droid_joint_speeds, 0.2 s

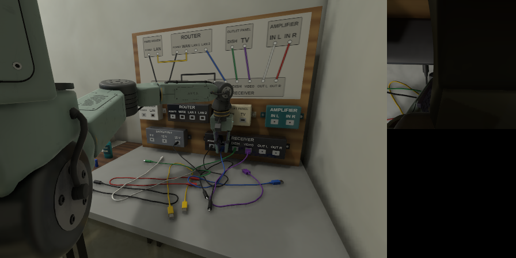R joints -32 101 93 77 -95 -83 -46, 863 -74 859, 16 0 -99, 2 -100 0, 24. Torso joints 609. Base. Camera 154 -213 1130, 90 35 -25, 35 -94 -2

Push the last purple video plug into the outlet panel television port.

[-0.13, 0.07, -0.08, 0.24, -0.04, -0.06, -0.12, 0.80, 0.000, 0.000, 0.000, 0.00]
